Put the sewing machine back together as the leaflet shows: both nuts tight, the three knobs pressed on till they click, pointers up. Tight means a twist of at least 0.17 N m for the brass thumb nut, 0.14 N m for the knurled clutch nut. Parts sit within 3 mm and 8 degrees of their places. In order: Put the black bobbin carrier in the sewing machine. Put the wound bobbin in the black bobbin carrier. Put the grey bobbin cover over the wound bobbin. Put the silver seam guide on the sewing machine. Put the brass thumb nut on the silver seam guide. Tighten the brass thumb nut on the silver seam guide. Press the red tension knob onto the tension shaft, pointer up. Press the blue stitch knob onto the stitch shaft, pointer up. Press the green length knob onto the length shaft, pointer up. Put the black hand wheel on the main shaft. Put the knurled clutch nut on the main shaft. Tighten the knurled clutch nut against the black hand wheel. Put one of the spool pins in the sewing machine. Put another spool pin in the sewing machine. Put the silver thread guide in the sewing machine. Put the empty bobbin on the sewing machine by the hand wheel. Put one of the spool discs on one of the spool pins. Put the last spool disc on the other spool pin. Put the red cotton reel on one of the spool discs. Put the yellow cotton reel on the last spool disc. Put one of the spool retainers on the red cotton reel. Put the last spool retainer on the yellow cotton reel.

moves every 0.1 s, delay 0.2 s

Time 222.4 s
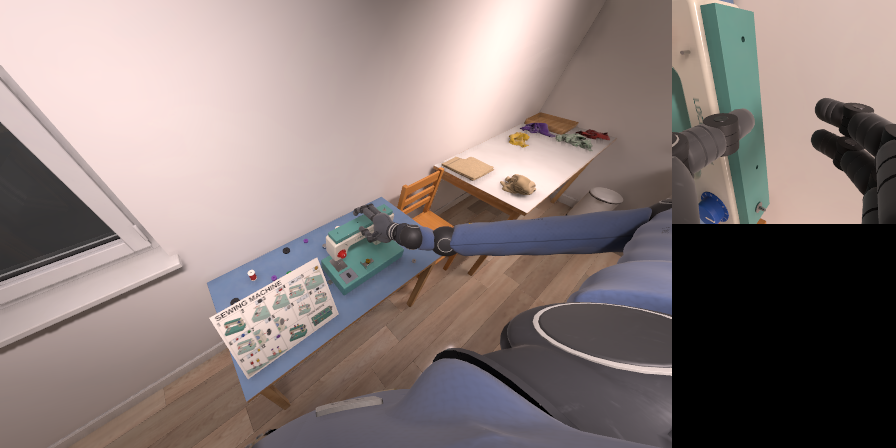C546 R520661415450549572479413545052t500462676i515536678m485537678e666582329 E480545

R449504497489499490500
R449506497488498490500
R451509498488499490500e439508555
R452513497487499489500e432505555
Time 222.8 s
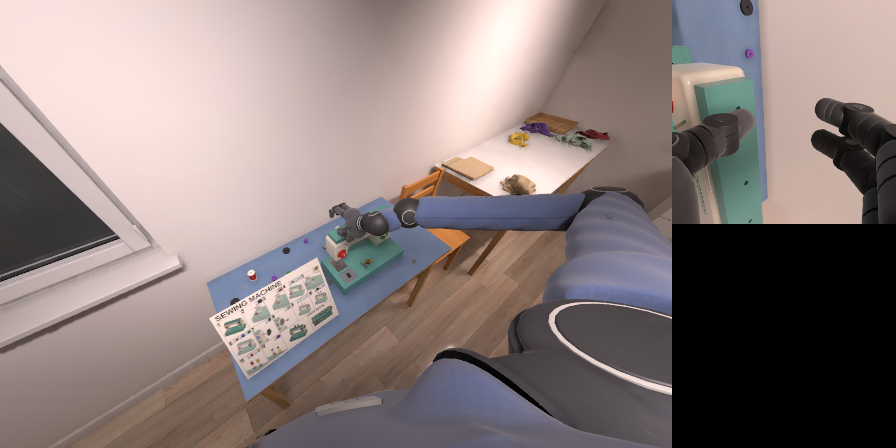C546 R498664414457566562467425557052t500462676i515536678m485537678e647589350 E480545

R454516496487499489500e428504550
R456520494486499488500e426503545
R457524493485499488500e423505539
R457529493485499487500e422505534
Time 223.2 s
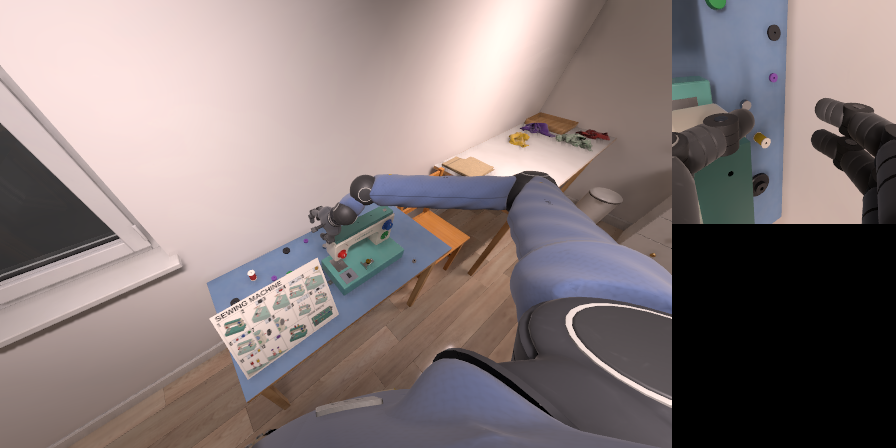C546 R479672412466581548456441568052t500462676i515536678m485537678e618592370 E480545

R458537492484499487500e420499530
R459543491484499487500e419494526
R461550492484499487500e422502518
R464555492485499488500e424503512
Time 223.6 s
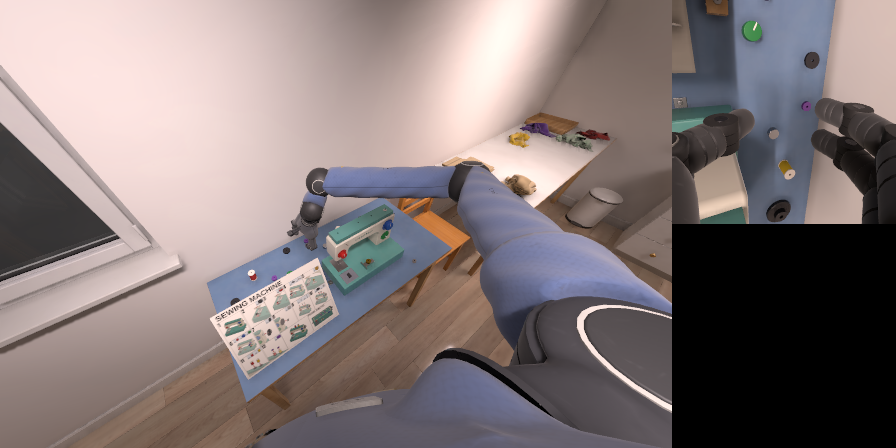C546 R462688409481594527447466578052t500462676i515536678m485537678e584591383 E480545

R468557493487499490500e431511504
R472556494489499492500e437521497
R479552494491500494500e448526492
R484544495494500496500e460524491
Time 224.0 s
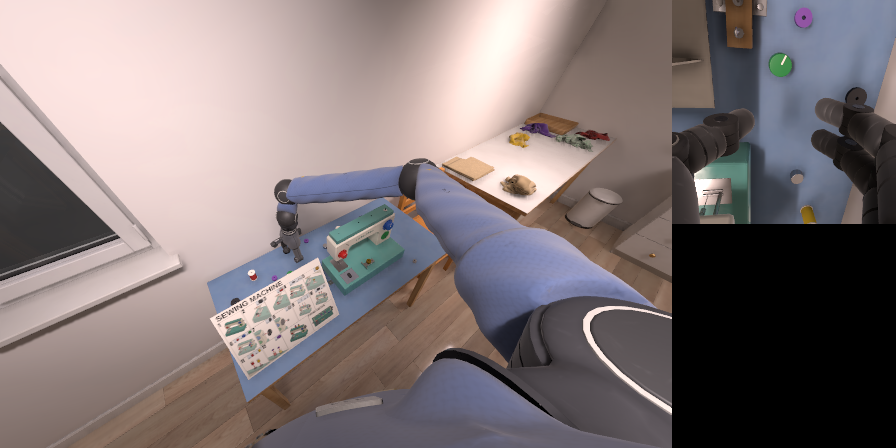C546 R449713406496600507442492581052t500462676i515536678m485537678e554596386 E480545

R490533497497500498500
R495523497499500499500
R498510499
hold
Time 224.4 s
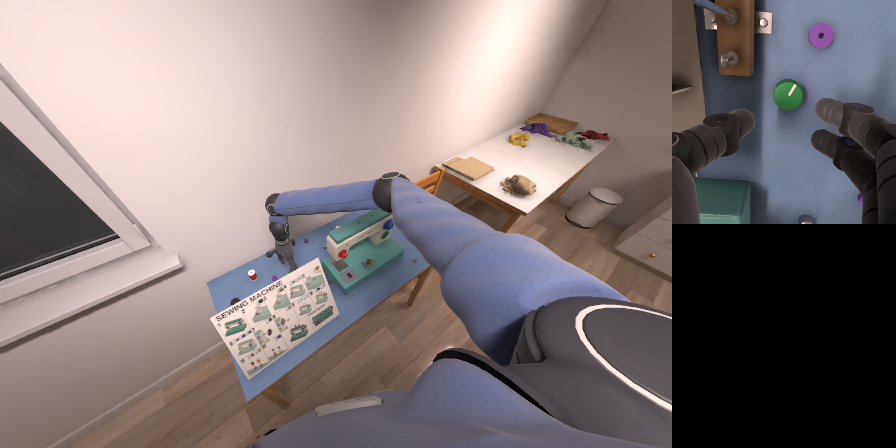C546 R445728405500600500442500582052t500462676i515536678m485537678e542604382 E480545

hold
R499500499
R497508498
R496518498
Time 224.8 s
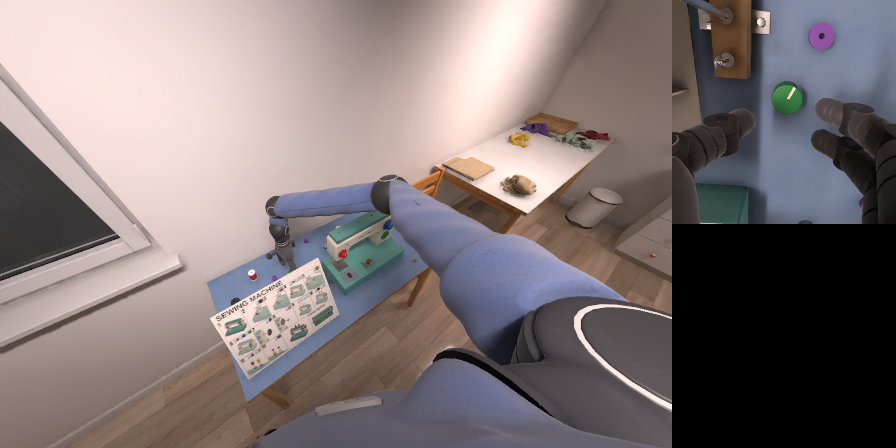C546 R444730405500600500442500581052t500462676i515536678m485537678e542605382 E480545

R497525498
R498526499500500500500
R499522498
R499516498e493508495
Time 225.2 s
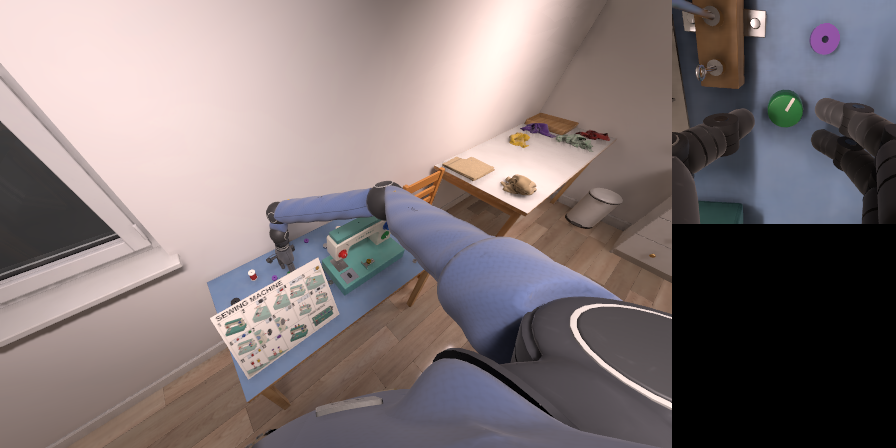C546 R443740405500600500442500581052t500462676i515536678m485537678e538610379 E480545

R500509499e496504497
R500506499e496503498
hold
hold
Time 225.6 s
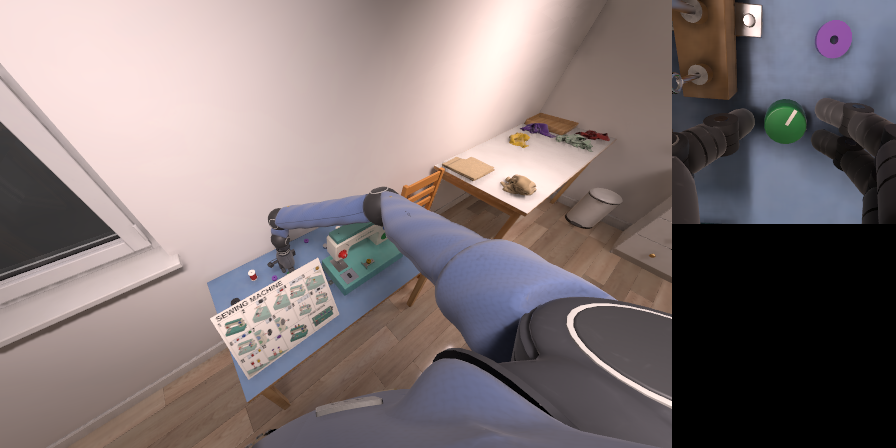C546 R443746405500600500442500581052t500462676i515536678m485537678e536613378 E480545

hold
R500500499
R500501499
R499501498
hold
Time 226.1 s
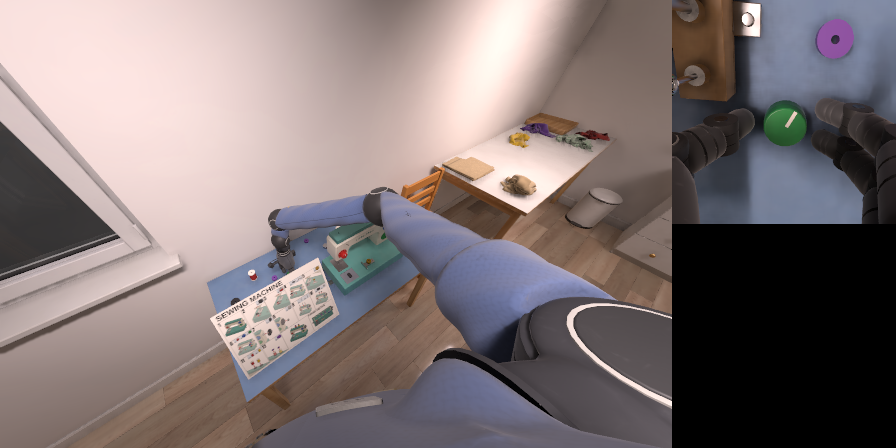C546 R443746405500600500442500581052t500462676i515536678m485537678e536613378 E480545

hold
Ri500501500
Rt500504500i500496500m500496500
R501498499t500505500i500495500m500495500
R502497499t500505500
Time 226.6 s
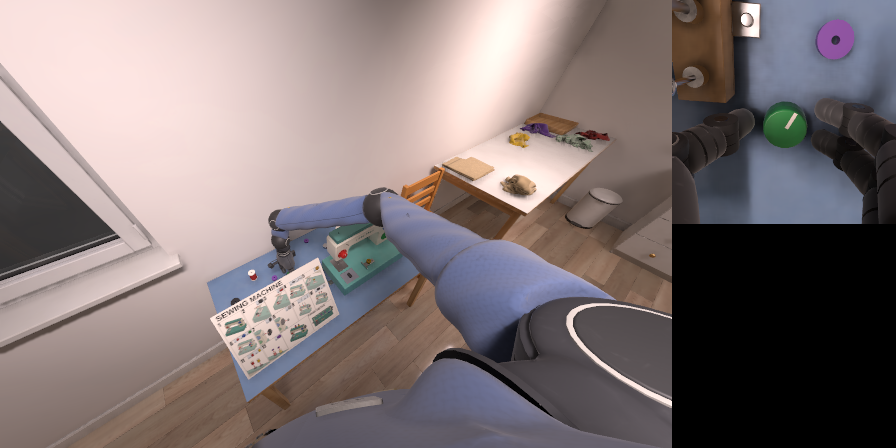C546 R443746405500600500442500581051t500463676i515536678m485536678e536613378 E480545

R501497499t500505500i500495500m500495500
Rt500505500i500495500m500495500
Rt500505500i500495500m500495500
Rt500505500i500495500m500495500
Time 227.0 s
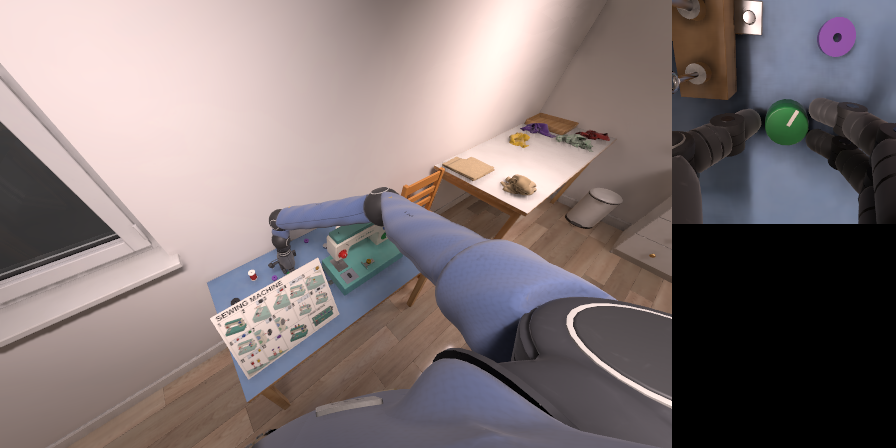C546 R443746405500600500442500581038t500470676i515529678m485530678e537613378 E480545

Rt500505500i500495500m500495500
Rt500499500i500495500m500501500
Rt500505499i500497499m500496499
Rt500514495i500491497m500489497
Rt500519493i500488496m500486496
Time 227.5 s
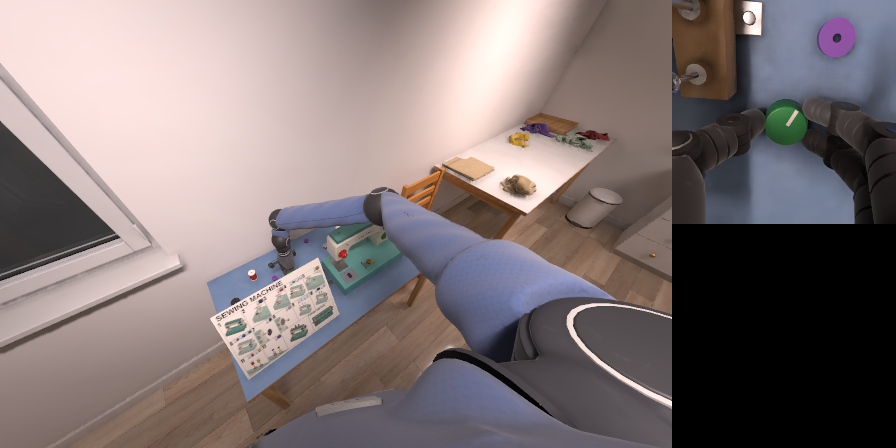C546 R443746405500600500442500581032t500472677i515525678m485528678e537613378 E480545

R500498499i500488496
R500497499t500517494i500487496m500486496
R499496499
R499494499
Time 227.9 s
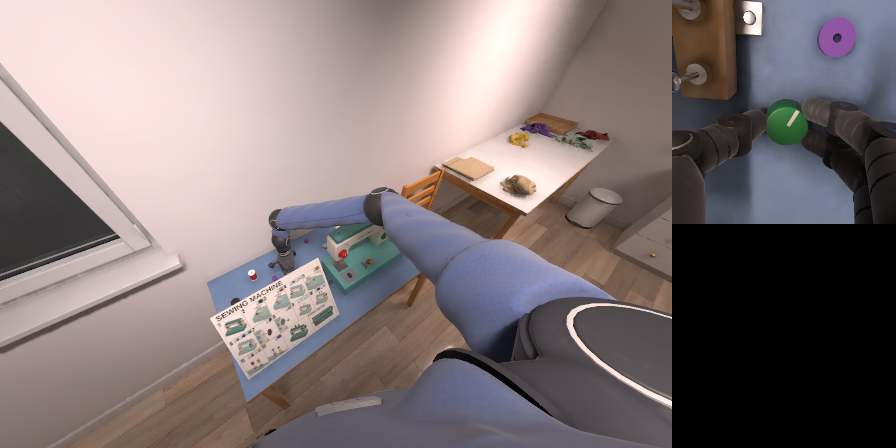C546 R443746405500600500442500581029t500474676i515524678m485526678e537613378 E480545

R500492499
R500490499
R500489499
R499489499
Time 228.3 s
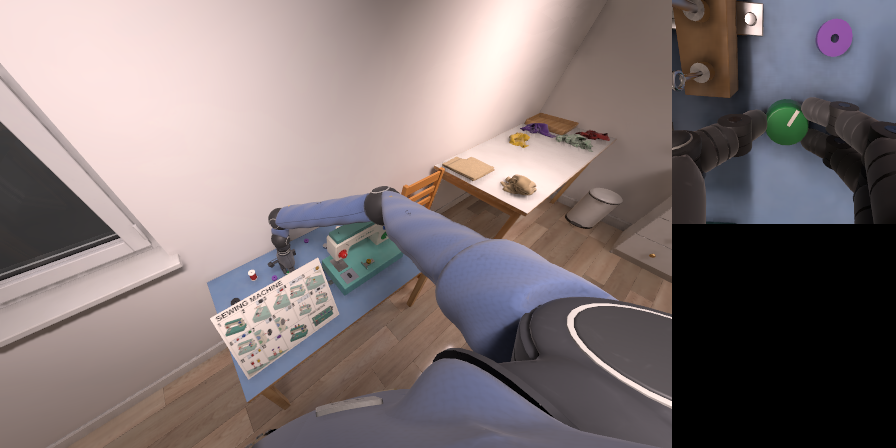C546 R443743405500600500442500581028t500474676i515524678m485526678e538612379 E480545

R499490499
R499493498
hold
hold
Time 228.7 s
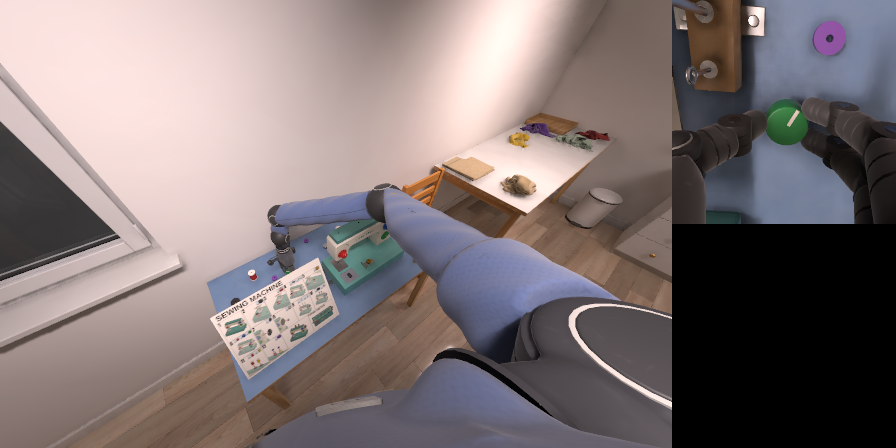C546 R443740405500600500442500581028t500474676i515524678m485526678e539610380 E480545

R500499499
hold
hold
hold
R500499499
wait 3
R500487499
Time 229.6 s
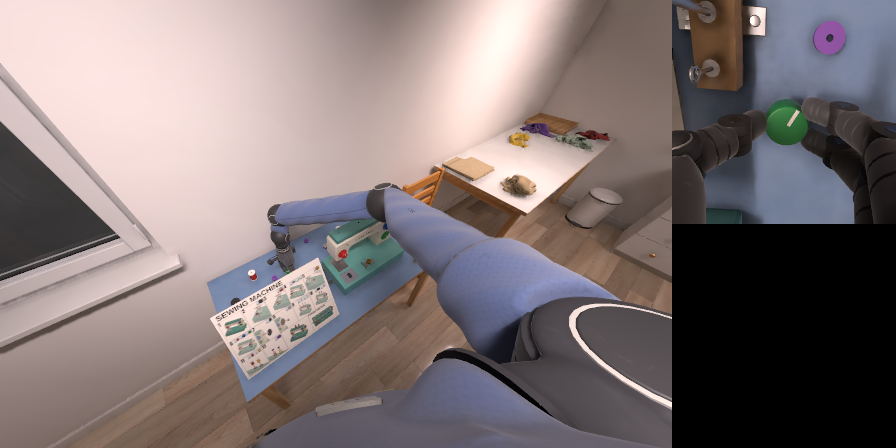C546 R443740405500600500442500581028t500474676i515524678m485526678e539610380 E480545

R501474499501501500500
R505459500502502501500t500517494i500486495m500484495e517481509
R510450500503503502500t500518494i500485495e526475511
R515440502505505504500t500520493i500484494m500483494e537471512
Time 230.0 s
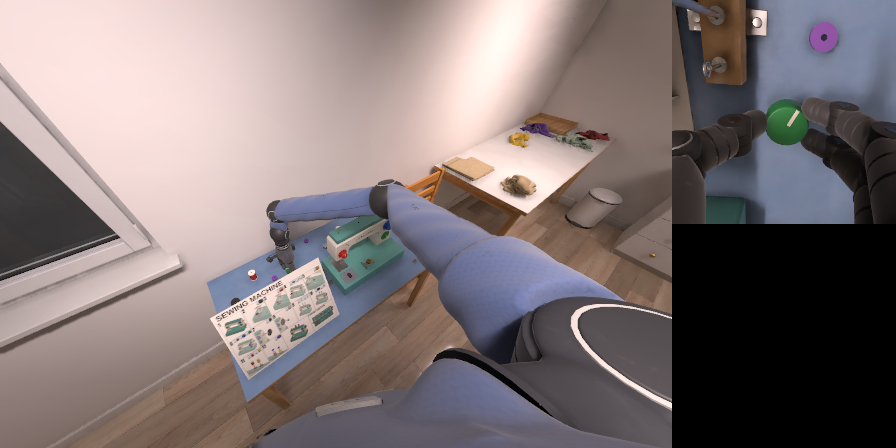C546 R445730405499600502443498582028t500474676i515524678m485526678e543606382 E480545

R521437501507507505500t500522492i500482494m500481494e548474509
R527436502508509507500t500523491i500482493m500480493e557474506
R532437503509510509500e563471503
R536442505511511511500e568471498
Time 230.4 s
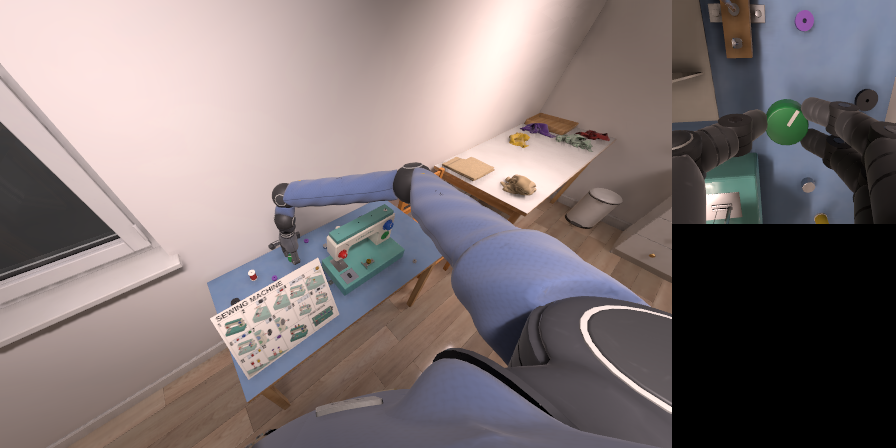C546 R453704406492599513452485587028t500475676i515524678m485526678e564593386 E480545

R538447505511512513500e572477491
R541455505511513514500e575485484
R543461505511513514500e577493477
R543468505510511514500e577496471
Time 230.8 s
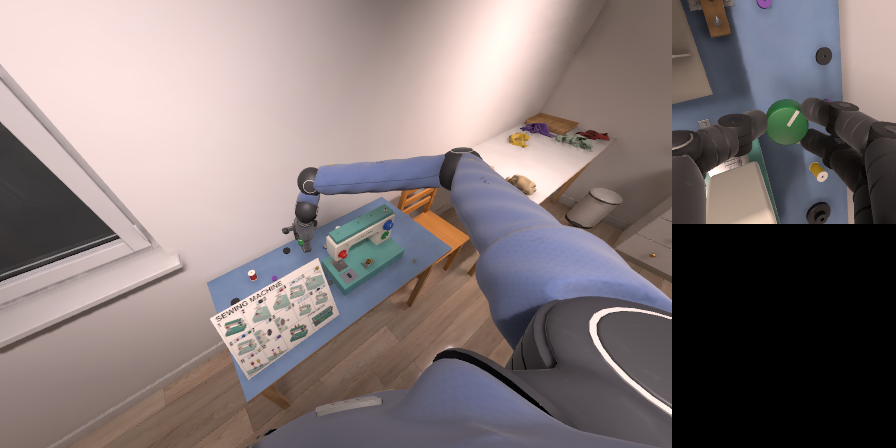C546 R469681409478592532473463589028t500475676i515524678m485526678e594583383 E480545

R543475505509510515500e578500463
R543481505509510515500e577504457
R544485504509509515500e575503451
R545489503508508515500e574501446
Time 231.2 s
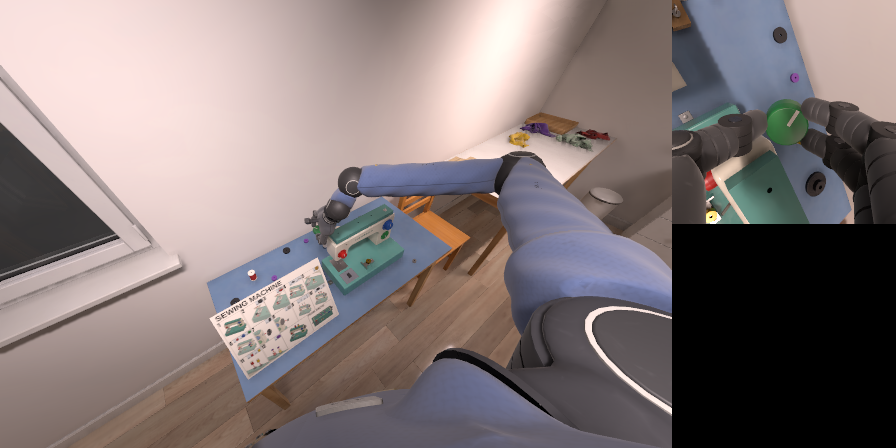C546 R487670412466581548497448585028t500475676i515524678m485526678e624582369 E480545

R546492502508507515500e570499442
R548496502508507515500e563497441
R551499502508506515500
R554502503508506515500
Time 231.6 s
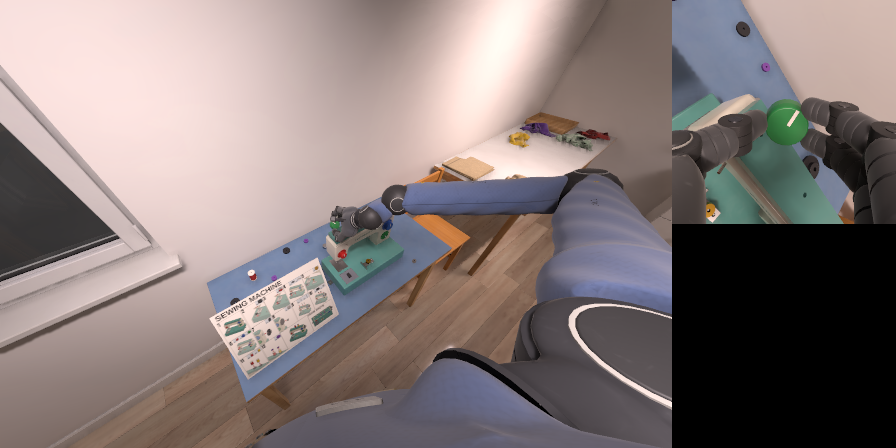C546 R506666414457567561518440578028t500475676i515524678m485526678e651581348 E480545

R558506504508506516500
R561511504508506517500
R564518504509505518500
R566524505509505519500
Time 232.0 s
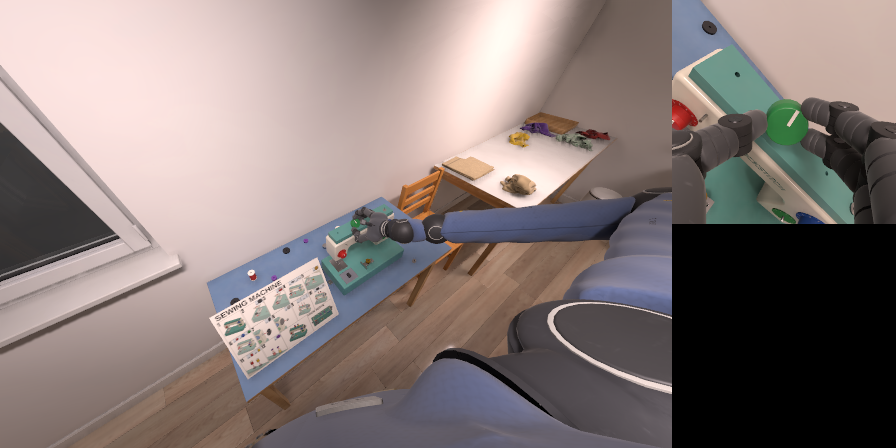C546 R529668416450551570538439570028t500475676i515524678m485526678e669577327 E480545

R564531507509504518500e506507486
R560539508509504517500e499517496
R552546510508503516500e489533506
R545554512507503516500e481547512
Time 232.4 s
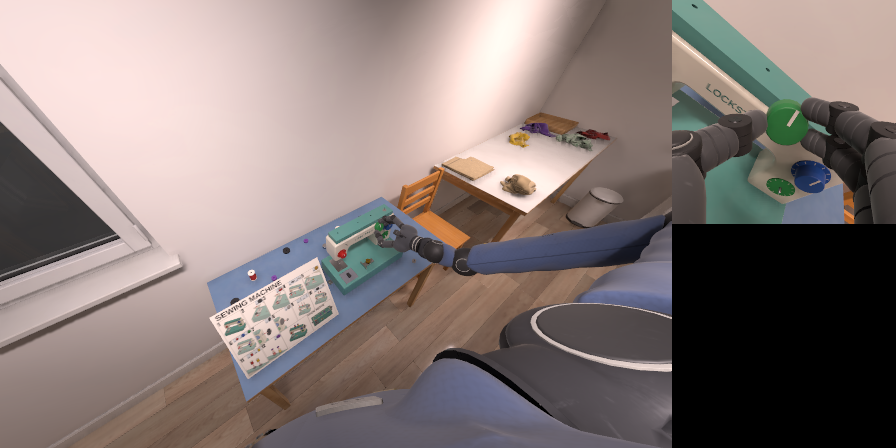C545 R555680420444529578557445561028t500475676i515524677m485526678e673579319 E480545

R536558515507503514500
R527561517507502512500
R518558517506502510500
R509552518505502508500e459567509
